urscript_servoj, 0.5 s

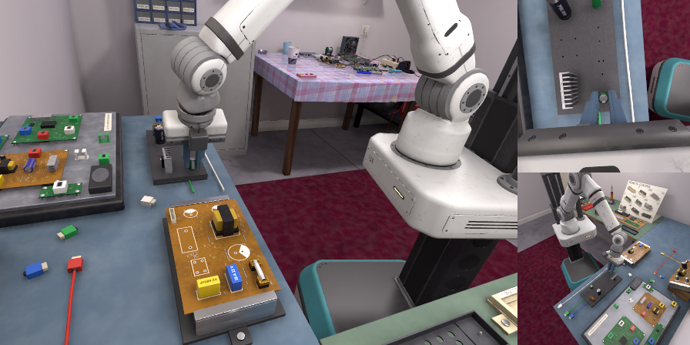R joints -15 39 97 -28 47 110, 628 74 37, 10 -34 -94, -96 -27 0, 14. Torso joints 428. Camera 566 654 358, -12 -85 -51, -99 8 9
servoj([-0.2656, 0.6877, 1.6897, -0.4966, 0.8221, 1.9190])
rq_move(222)
set_torso([0.428])

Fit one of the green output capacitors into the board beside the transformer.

servoj([-0.2697, 0.6263, 1.6957, -0.4791, 0.8557, 1.8455])
rq_move(254)
